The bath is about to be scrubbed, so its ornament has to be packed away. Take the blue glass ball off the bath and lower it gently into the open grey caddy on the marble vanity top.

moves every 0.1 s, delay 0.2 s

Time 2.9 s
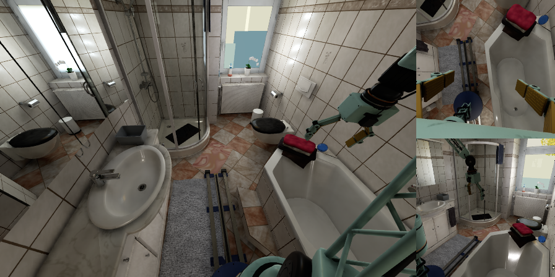C541 R641612379496598520598507483176e590449294

hold
B502500499
B508500496
B516500492
B524500487
B532500483
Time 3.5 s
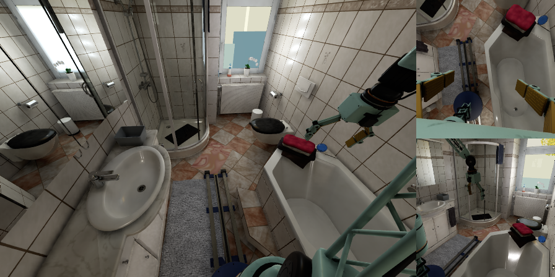C541 R641612379496598521598507483176e590449294

B539501479
B546502476
B552503473
B557504470
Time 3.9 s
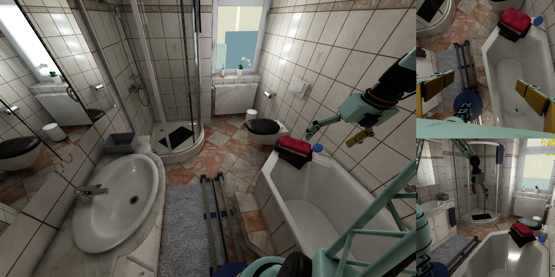C541 R641612378496598521598508483176e590449292

B561506468
B564508467
B567509465
B569511464
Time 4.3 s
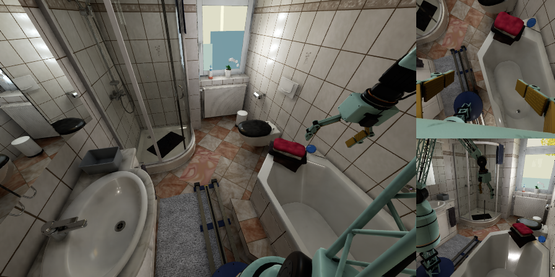C541 R641612379496598521598508483176e590449291

B569514464
B568516464
B566516465
B563517466
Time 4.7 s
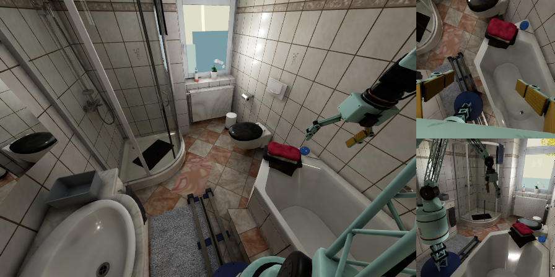C541 R642612378496598521598508483176e591449291

B559519468
B554519470
B549518472
B543516475
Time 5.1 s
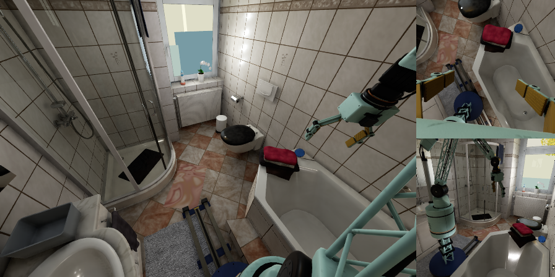C541 R642612378496598521598508483176e591449292

B537515479
B530513483
B523510487
B515508491
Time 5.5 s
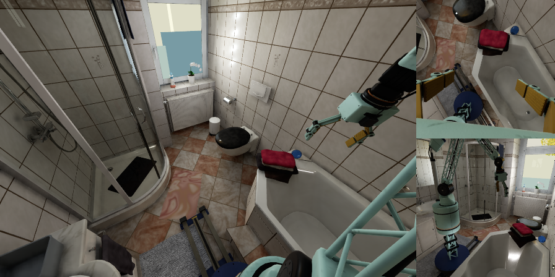C541 R641612378496598520598508483176e590449293

B508504495
hold
hold
hold
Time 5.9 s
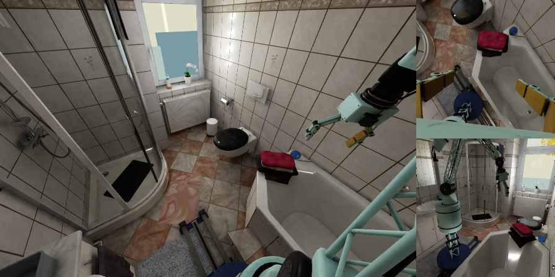C541 R641612378496598520598507483176e589449294

hold
hold
R503503510501500501500
R508508522503500502500
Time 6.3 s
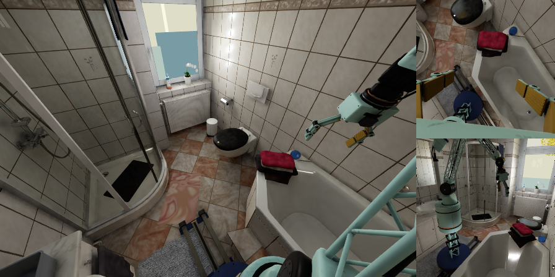C541 R641612379496598520598507483176e590449294

R513514534505501503500
R515516539506501503500
R518518545507501503500
R520521548508502503500
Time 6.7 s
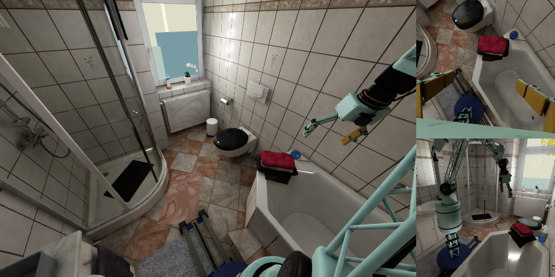C541 R645616389493597524598511483176e595453300

R522522547509502503500
R523522546510502502500
R524523546510503501500
R524524545510503501500
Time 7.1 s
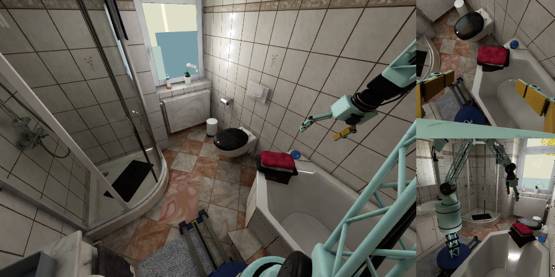C541 R654624409489594533597518482176e607463314

R525525543510503501500
R527527542510503500500
R527528541509504500500
R528528540509505499500
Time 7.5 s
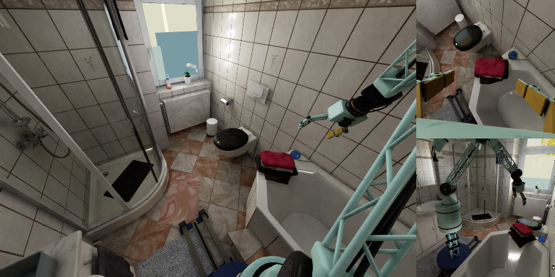C541 R664635427487590542595523481176e619475326

R529530538509505499500
R530531536509505499460
R531533534509505498460
R531534532509505498460
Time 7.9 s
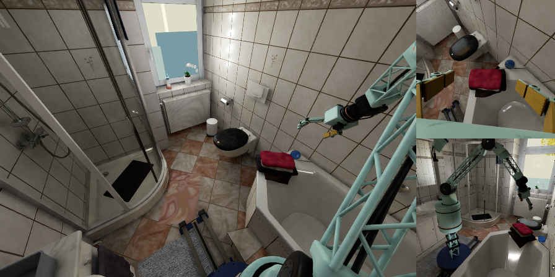C541 R676648444489585551594525478176e630489337

R531535530508505498460
R532536529507506497460
R531538527507506497463
R531539525507506497500
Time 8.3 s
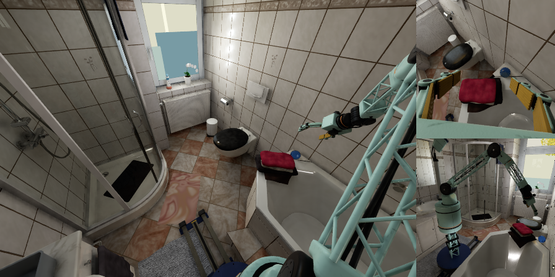C541 R689663457493581559593527475142e640506347

R532541523507507497500
R530542521506507497500
R529543519505506497500
R528546518505506497500
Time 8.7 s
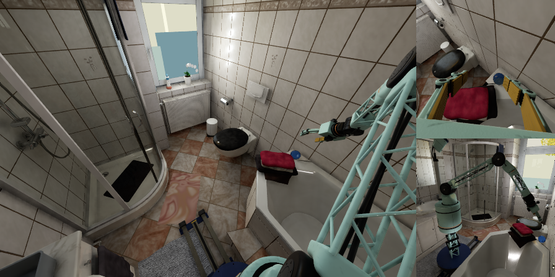C541 R703682468500576565591527469112e651530356

R525547516505506496500
R523549515504506496500
R520551514503506497500
R517551513503506497500
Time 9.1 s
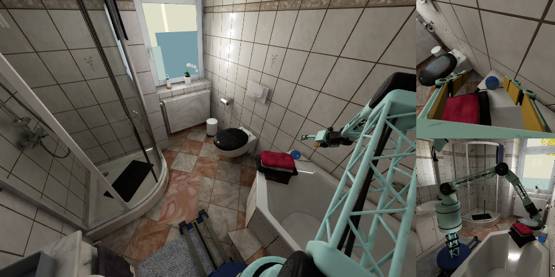C541 R713700475505573568590526465112e656545360

R512548513
R507543512502503498500
R503534510
R500525508501502498500
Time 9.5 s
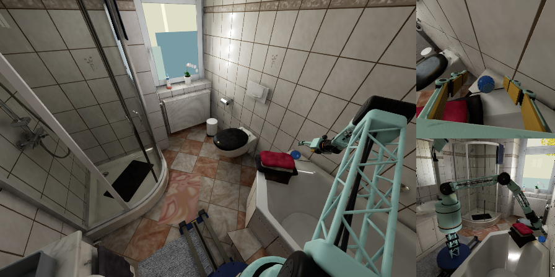C541 R719721480510572569588525461112e659567365

R499514505
hold
hold
hold
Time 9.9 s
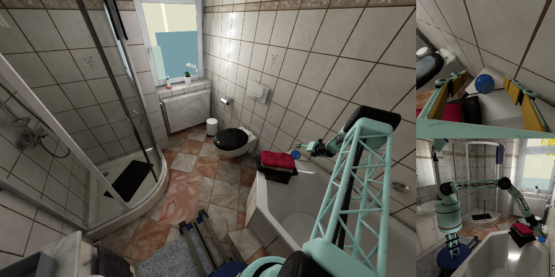C541 R719730483512571569588524460112e659578368

hold
hold
R500507503
R499515505
R498524508
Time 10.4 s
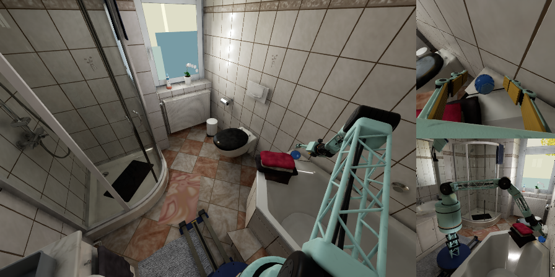C541 R719730483513571569588524459112e659578369

R499527510
R498531511
R498532511
R498528510
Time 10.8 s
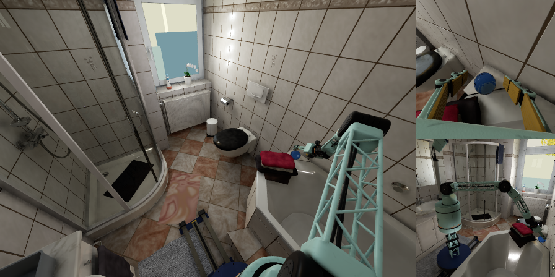C541 R718740486512571569588524459112e658592371

R498525510
R498520509
R498517507
R499513505
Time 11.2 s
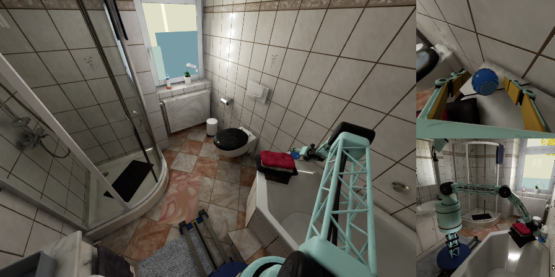C541 R717751490512571569588524459112e656602372

R499510504
R500505503
hold
hold
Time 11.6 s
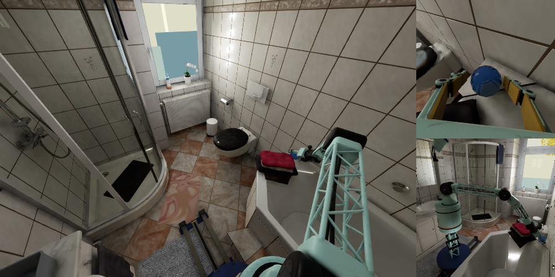C541 R716757492513571569588524459112e655609373

R500500499500500500460
R500500500500500500460
R500500500500500500460
R500501500500500500460
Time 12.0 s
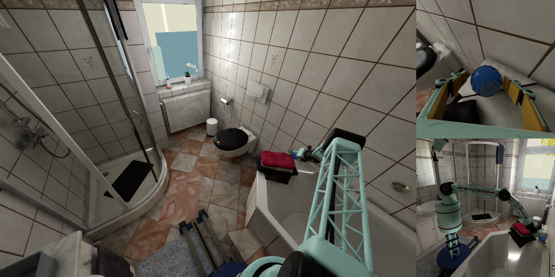C541 R716758493513571569588524459105e655610373

R500501500500500500490
R500501500500500500490
R500501500500500500490
hold
hold
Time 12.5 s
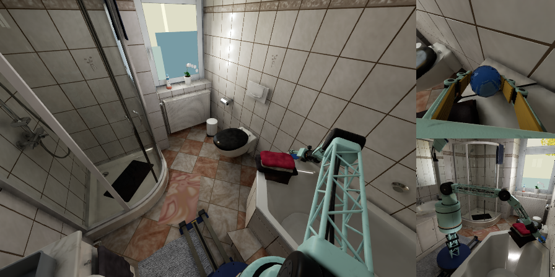C541 R716757493513571570588524459088e655610373

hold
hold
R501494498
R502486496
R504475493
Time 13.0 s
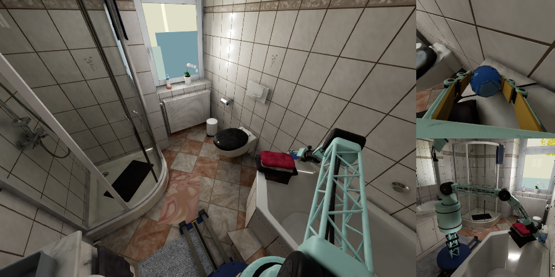C541 R716757493513571570588524459088e655609373

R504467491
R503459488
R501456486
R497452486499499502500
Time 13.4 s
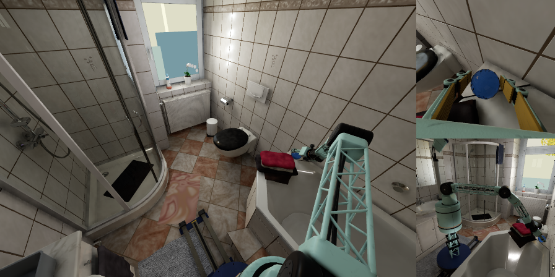C541 R718749490514570570588524459090e657600372

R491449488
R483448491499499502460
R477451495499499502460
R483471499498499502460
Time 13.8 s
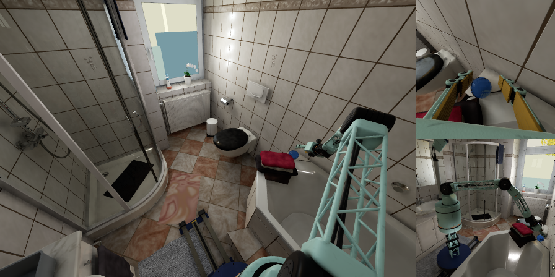C541 R717729485513570570588524459078e657578369

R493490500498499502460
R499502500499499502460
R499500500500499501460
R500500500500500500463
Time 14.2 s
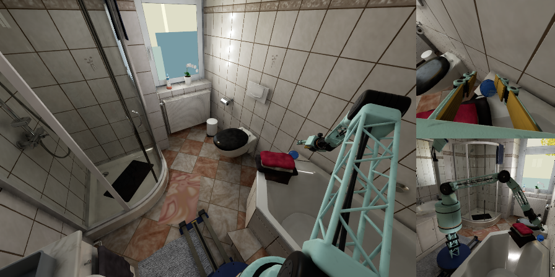C541 R711716483512571569587525459044e654563369

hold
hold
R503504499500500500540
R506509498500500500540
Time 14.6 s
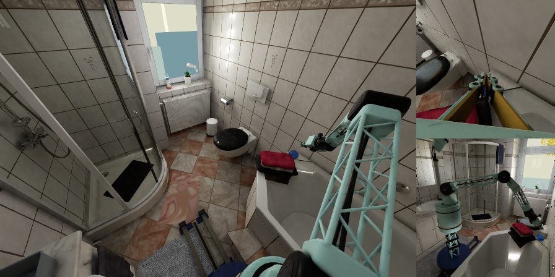C541 R711716483512571569587526459000e654563369

R507512497500500499540
R508510498501500499540
R508509498501500499540
R508511497500500500540
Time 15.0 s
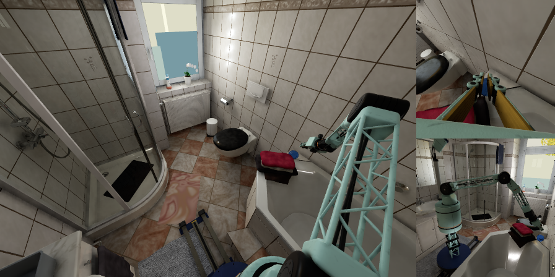C541 R713719482512571569588525459018e655566369

R507511497500500500540
R508511498500500499540
R507510498500500499537
R506509498
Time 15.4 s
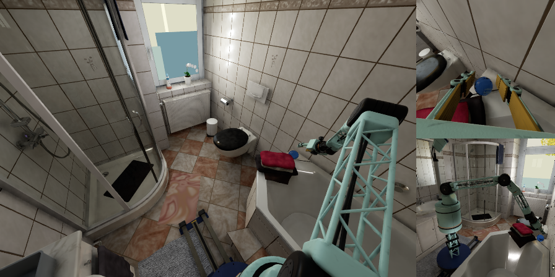C541 R716724481512571569588525459075e657571368

R504506498
hold
hold
hold
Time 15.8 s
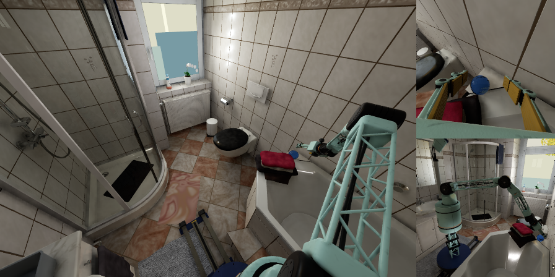C541 R719727481512571569588525459112e659575367

R496506503500501500500
R492512505501503500500
R490519507501504501500
R490522508501504501500
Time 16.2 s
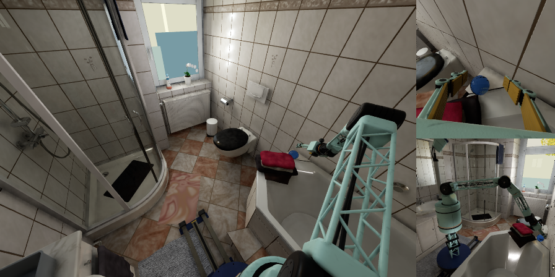C541 R718729481513571569588525458112e658577369

R490527510500503501500
R491530512500503500500
R493529513
R496528512
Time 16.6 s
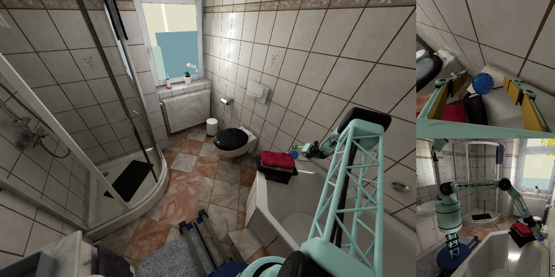C541 R713739485515571569585527454112e655586373

R498525509
R499521508
R499517507
R499515506
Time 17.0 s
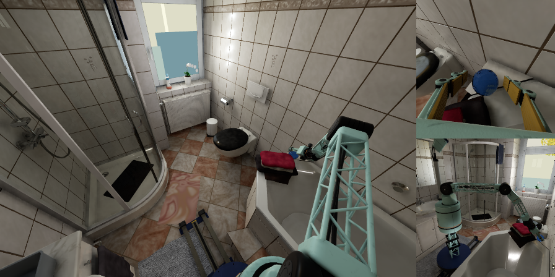C541 R712749489516571569584526453112e653596375

R498512504
R499508504
R500504502
R500502501
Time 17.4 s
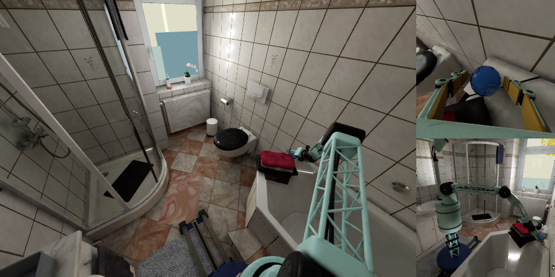C541 R711756492516571569584526453112e652604376

hold
R500500500500500500460
R500500500500500500460
R500500500500500500460
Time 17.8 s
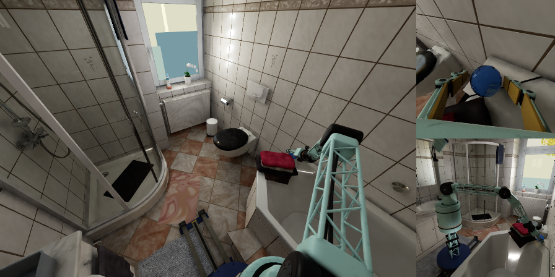C541 R711757492516571569584526453112e652605376

R500500500500500500460
R501500499500500500460
R501501499500500500490
R501501499500500500490
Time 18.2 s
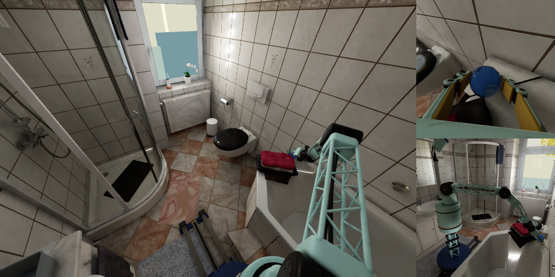C541 R711757492516571569584526453089e652605376

R500501500500500500490
hold
hold
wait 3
R501494497
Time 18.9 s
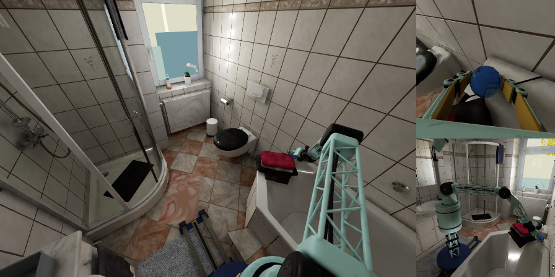C541 R711757493516571569584526453089e652605376

R503486495
R504475492
R504467490
R502458486
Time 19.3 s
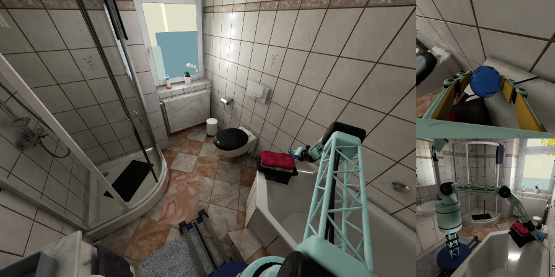C541 R712752490517570569584526453089e652600375

R501452484
R497448484
R493446486499499502500
R487445489
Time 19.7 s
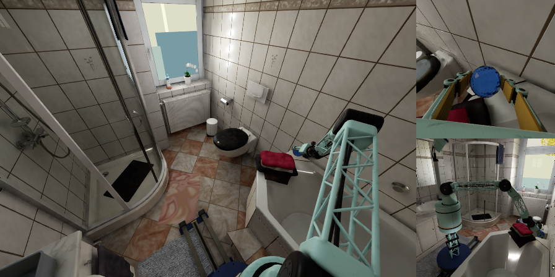C541 R713736485518570569584526453089e654585373

R483446491499499502500
R477448494499499503500
R472449497
R468451500500499503500
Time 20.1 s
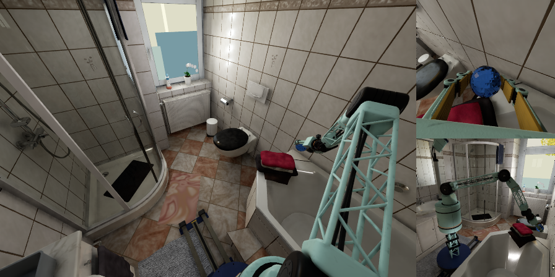C541 R707714480516571569584527453089e651561370

R465453502500499503500
R464455502499499503500
R462455501499499503500
R461456499500499503500
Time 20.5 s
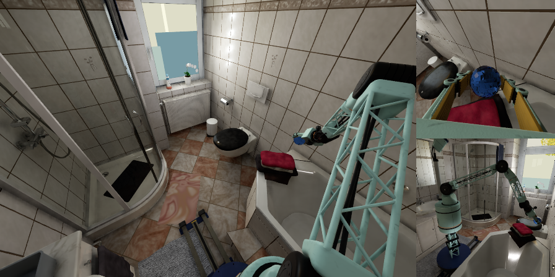C541 R692692480513571569583530453089e640535367

R461457498500499503500
R461458496500499503500
R460458494499498503500
R460459492500498503500
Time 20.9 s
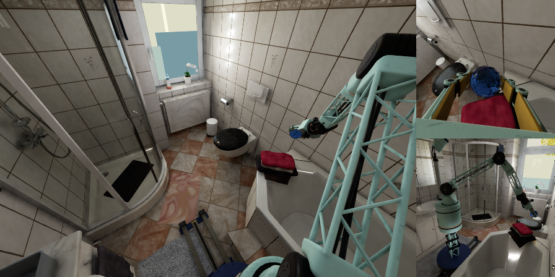C541 R678676479512571569582533453089e631521365

R459460491500499504500
R460462489
R463466489499499503500
R469472490
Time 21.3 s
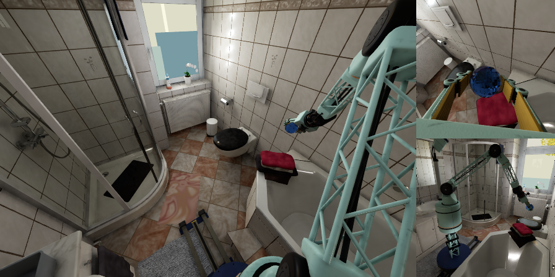C541 R661659476509572569581535453089e620504360

R478479492
R487489496500499502500
hold
R500500500500499501500
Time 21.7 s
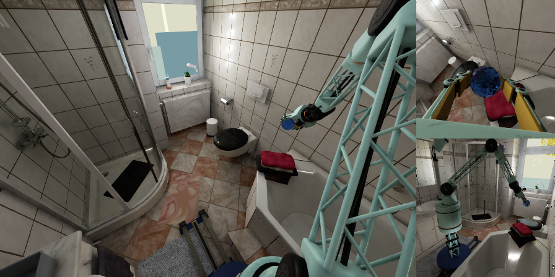C541 R650649471507572569580536453089e611492354

hold
hold
hold
B500500503
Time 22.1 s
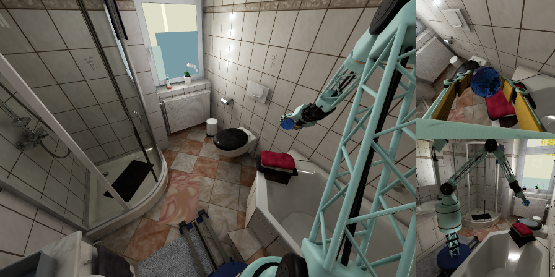C541 R649649471506573568580537454089e611492353

R499498500 B499500509
B497499516
B496498522
B495498528
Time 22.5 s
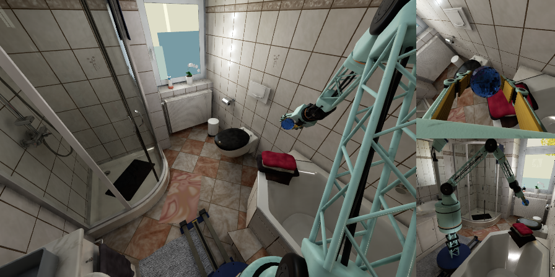C541 R649649471505573568580538454089e611492353

B495497534
B493497541
B492497546
B491496551
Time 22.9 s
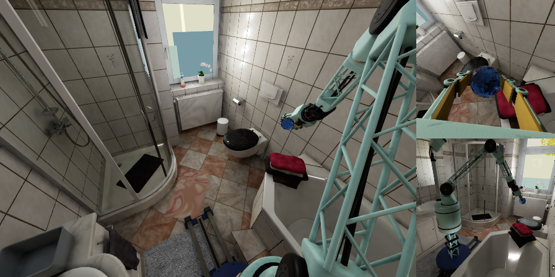C541 R649649471506573568580537453089e612492353

B489497556
B487497561
B486497566
B485498570
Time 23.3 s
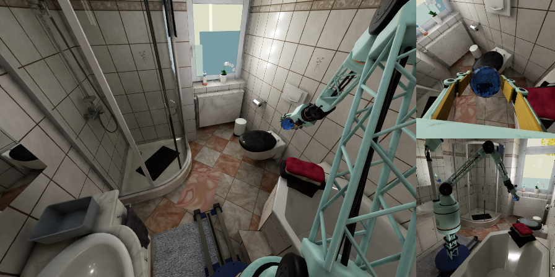C541 R649649472506573568580537453089e611492354

B484498574
B482499577
B481500579
B480501581
